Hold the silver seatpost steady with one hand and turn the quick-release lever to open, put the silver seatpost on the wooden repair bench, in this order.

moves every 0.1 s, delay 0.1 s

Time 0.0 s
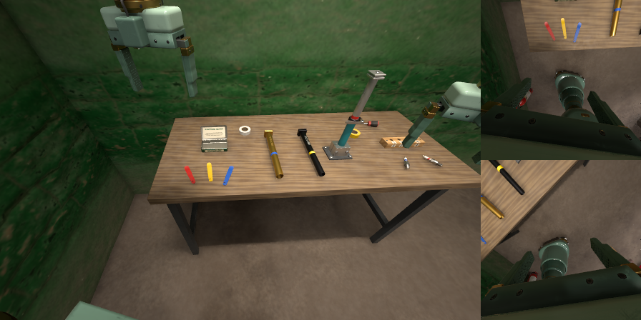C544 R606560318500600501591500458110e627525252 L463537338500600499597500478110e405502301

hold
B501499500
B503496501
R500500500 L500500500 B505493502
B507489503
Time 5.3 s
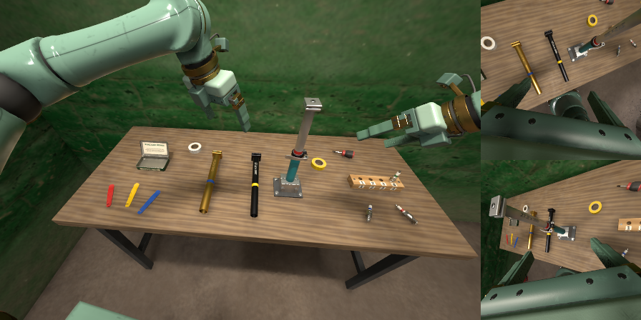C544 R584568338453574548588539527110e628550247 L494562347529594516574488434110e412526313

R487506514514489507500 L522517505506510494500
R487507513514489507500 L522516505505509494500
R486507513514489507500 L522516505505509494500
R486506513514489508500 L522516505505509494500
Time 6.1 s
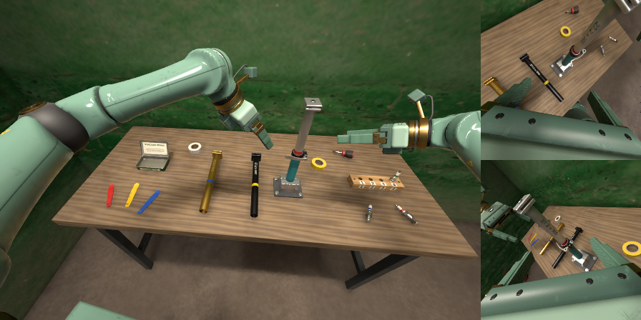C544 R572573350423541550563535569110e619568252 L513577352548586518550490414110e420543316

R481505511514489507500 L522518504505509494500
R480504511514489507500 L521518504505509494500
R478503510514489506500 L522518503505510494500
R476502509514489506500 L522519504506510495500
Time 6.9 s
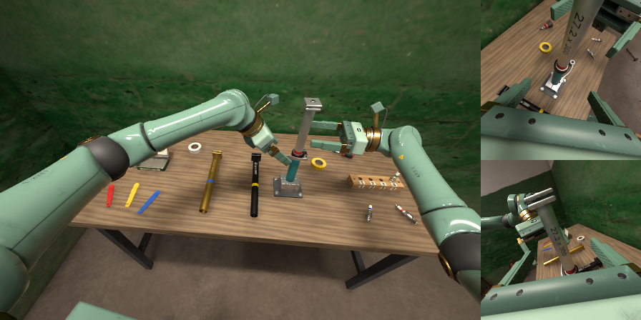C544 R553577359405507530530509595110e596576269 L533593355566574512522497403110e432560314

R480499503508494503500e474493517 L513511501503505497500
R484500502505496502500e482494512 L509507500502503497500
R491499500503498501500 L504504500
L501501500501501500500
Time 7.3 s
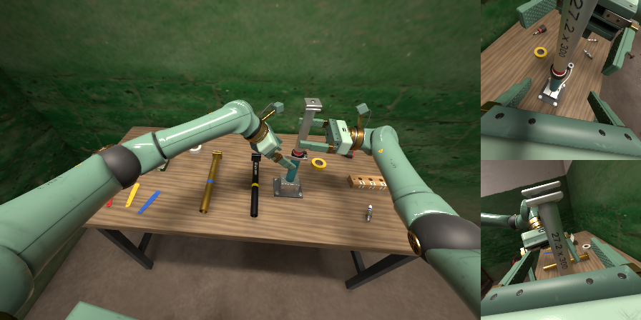C544 R546577361402500522522500598110e586573277 L538598355570571510515499401110e437565313

R501499499500500500500
R501500500 L500499499
hold
hold
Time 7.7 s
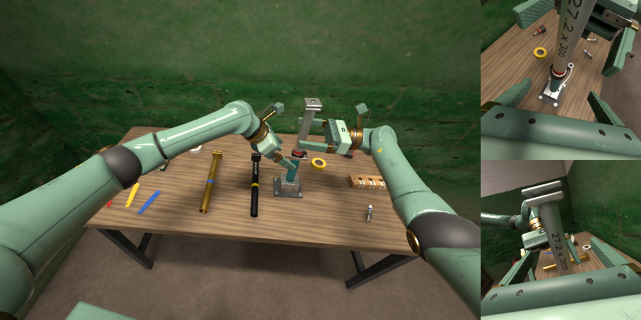C544 R545577361402500522522500598110e585573277 L538598355570571510514500401110e437565313

R501498500500500500460 L506508500500500500460
R502497501500500500460 L511515500500500500460
R502498501500500500460 L509512500500500500460
R501499500500500500460 L503504500500500500460
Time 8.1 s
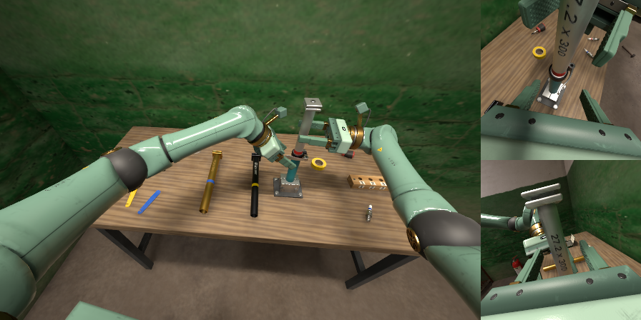C544 R546576361402500522522500598060e585572278 L541602356570571510514500401070e440567313

R500498499500500500460 L499500500500500500460
R500499499500500500469 L499499499500499500460
L500500498500497500500
R500499501 L500500494500494500500
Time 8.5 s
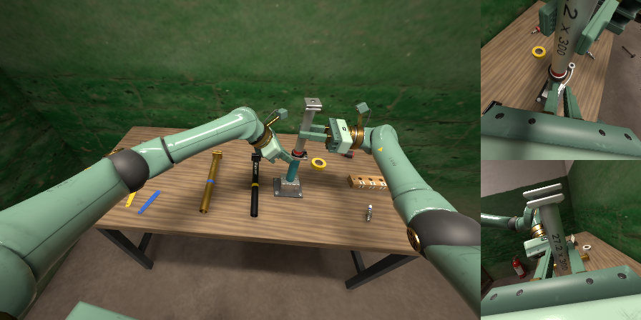C544 R546576361402500521521500598027e585572278 L541602356570571510515500401012e441567313

L499500490500491500500
L500499485499491500500
L501499480498491500500
L502499474497491500500
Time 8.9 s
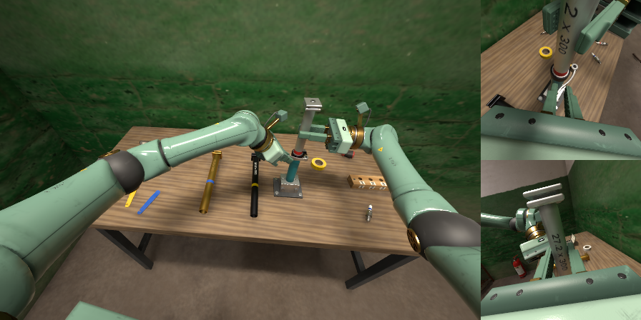C544 R546576360402500521521499598027e585572277 L540602355567571522528502404015e438568312

L504499470497489499500
L507499470497486499500
L510500471496485499500
L513500472496485498500
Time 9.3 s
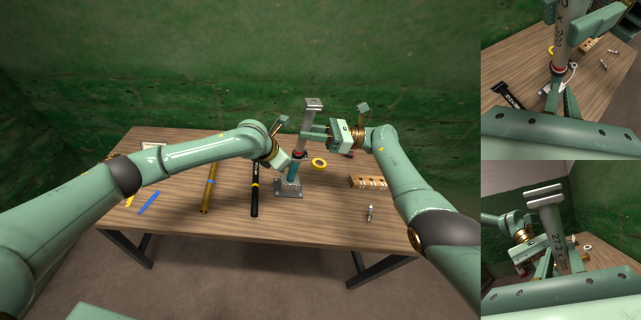C544 R546576360402500520520499598027e586571277 L540602351560571537549504413011e438570311

L515500473496487498500
L517500475496489498500
L516499481497491498500
L514499485498494497500
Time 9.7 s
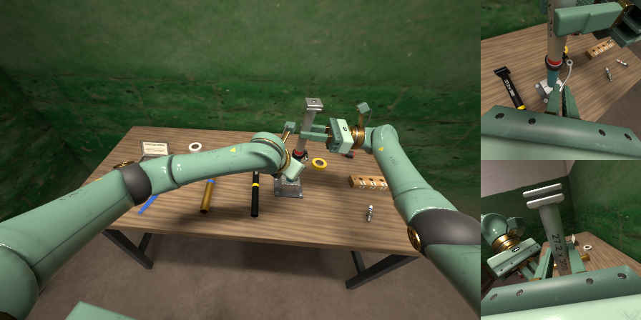C544 R547576360402500521521499598027e586571278 L543602346551571548567502426006e444573309

L511499490499497498500
hold
hold
hold
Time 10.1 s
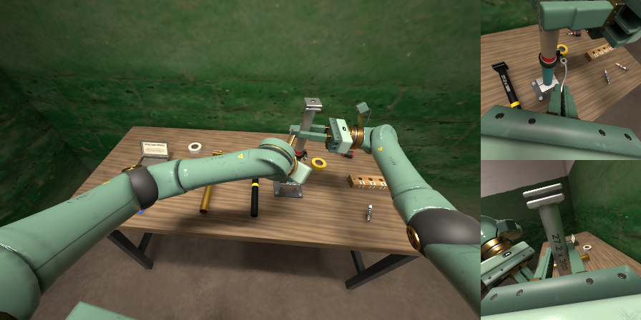C544 R546576361402500521521499598027e585571278 L545602343549571551571501430004e447575308

L508499494499502499526
L513499491
L516500490
L518500488
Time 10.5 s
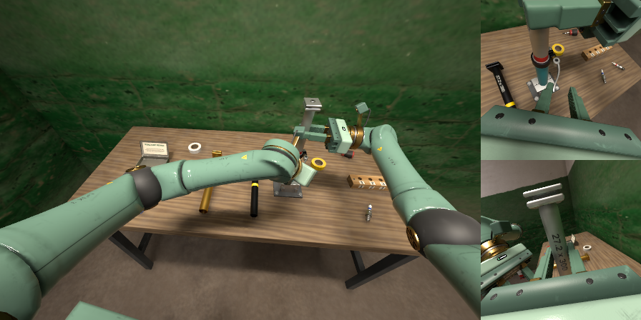C544 R546576361402500521521499598027e585571278 L548602341550571550570501429031e449575308

L524500488
L525500492
L525499499
L524499504
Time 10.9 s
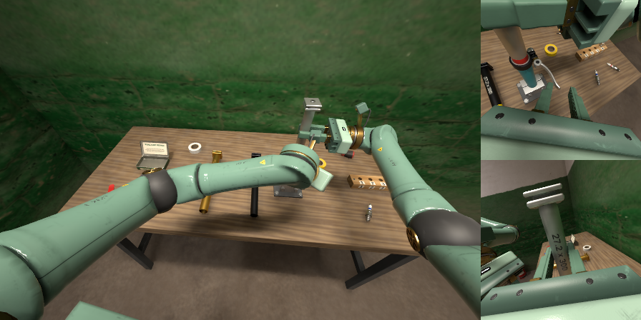C544 R546576361402500521521499598027e585572278 L557602338550571550570500429030e457576306

L519499507
L513500507
L506500505
L502499503
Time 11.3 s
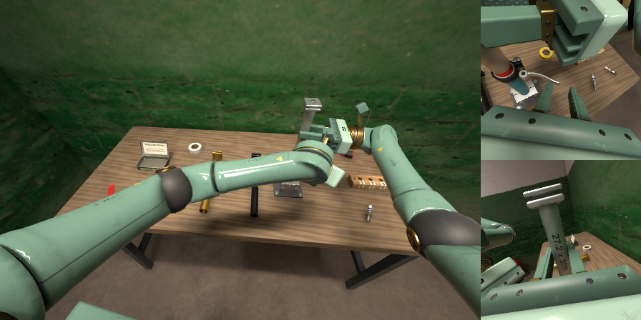C544 R546576361402500522522499598027e585572278 L564602341550571549570500429030e466573305

hold
hold
R500494500 L494492498501502499500e491497505
R500488499 L485485493501504499500e480497509
R500480499 L469480490500506500500e466498511
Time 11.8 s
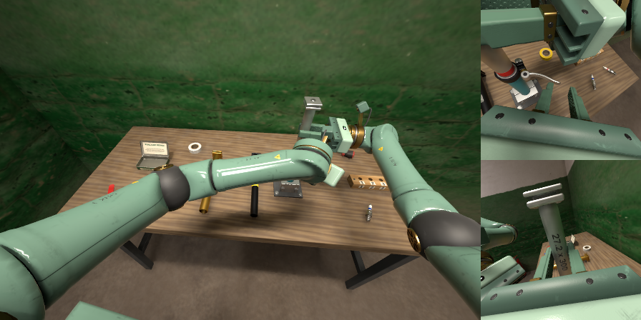C544 R546575361402500521521500598027e585572278 L562600340551571549569500427030e464573306

R500472499 L456478491500507500500e454497511
R500465499 L449480495500507500500
R500463499 L446485500500507500500
R500461500 L446489505500507501500
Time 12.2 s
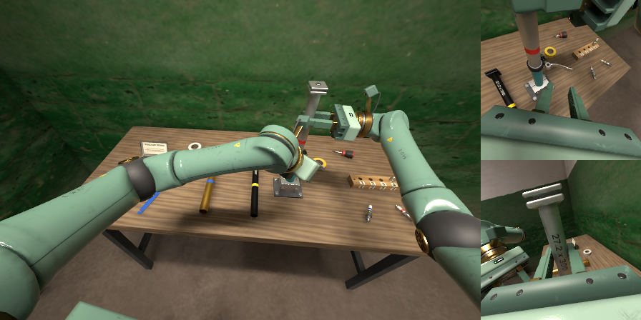C544 R546563361402500522522500598027e588571277 L545592337556571543561500421030e447571310

R500461499 L445491510500507501500
R500461499 L446493513500507501500
R500463499 L449496515500506500500
R500467499 L458497514500505500500
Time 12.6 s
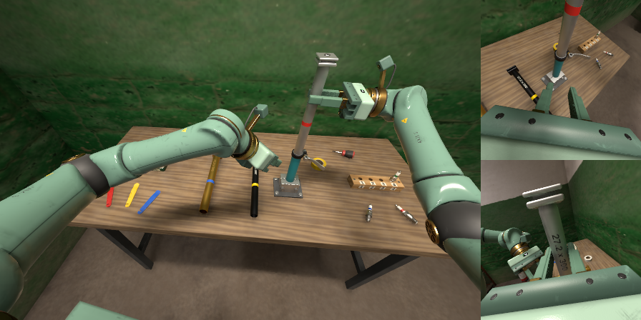C544 R546547361402500522522500598027e590566278 L522588342560571538553500415030e423568310

R500475499 L470498511501504500500
R501485499 L484499506
L494500502
R500498499
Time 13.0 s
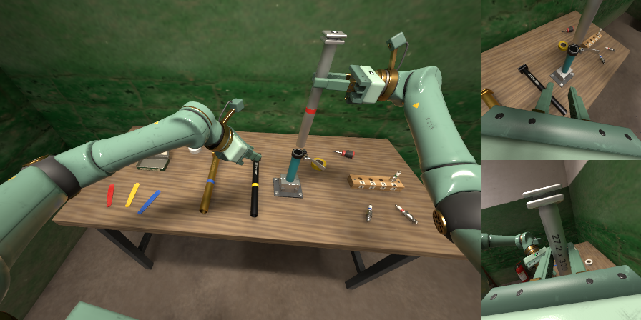C544 R546539361402500522522500598027e591562280 L511588346562570535549500413030e410566306

hold
hold
hold
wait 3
R499496489500500496500
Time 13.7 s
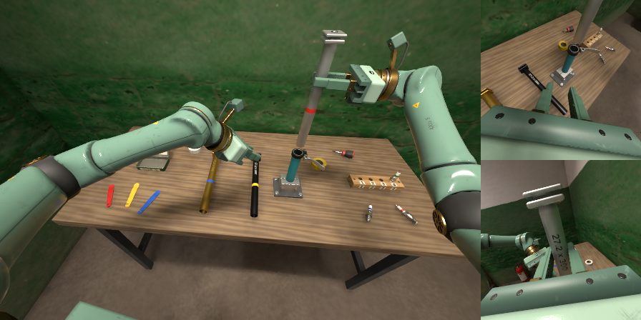C544 R546538360402500522522500598027e591562280 L511588346562570535549500413030e410566306

R498494478499499492500
R498495467499499487500 L500499499
R497498460498499484500
R498504459498499482500
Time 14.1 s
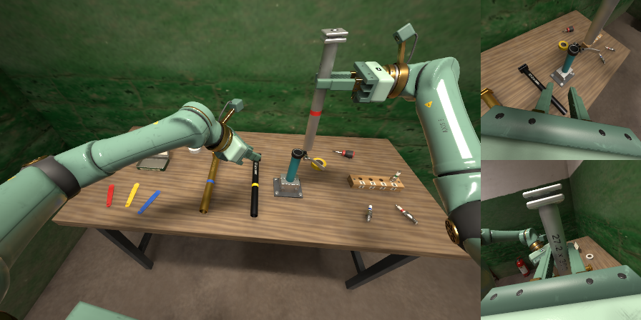C544 R545537353403511522522499598027e597564276 L511588346562570535549500413030e410566306

R498510461498498482500
R499516466498498482500
R500521469498499482500
R501526472498499482500e514498488
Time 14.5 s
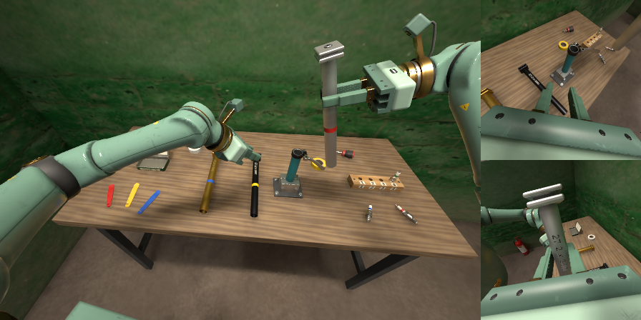C544 R544541337409537520521497598027e608563268 L511588346562570535549500413030e410566306

R501531475498498481500
R501536479497498481500
R502540482497499482500
R503545485498499482500
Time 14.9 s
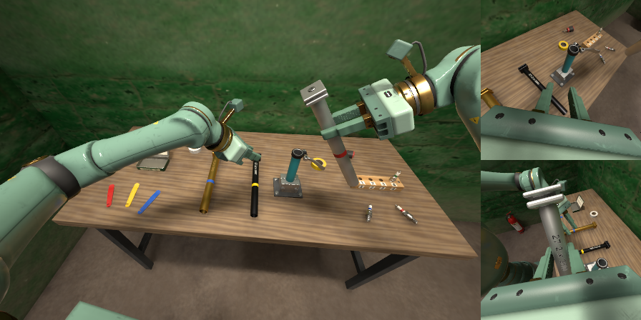C544 R544554327422561517518495598027e613562263 L511588346562570535549500413030e410566306

R503549487498499482500
R504552490498499482500
R504553493498499482500e495513498
R504553496498500483500
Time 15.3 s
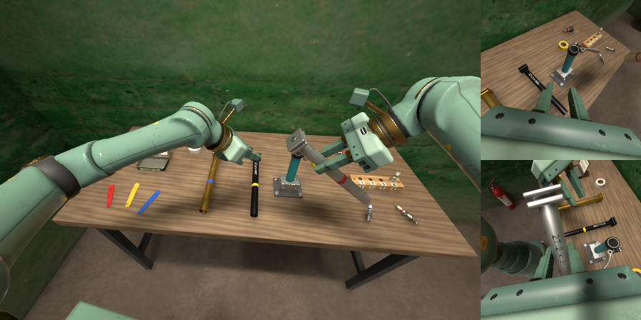C544 R546576322441579514516494599027e614565260 L511588346562570535549500413030e410566306

R503553498498500484500
R504553500498499485500
R504553501499499485500
R504552503499500485500e484519502
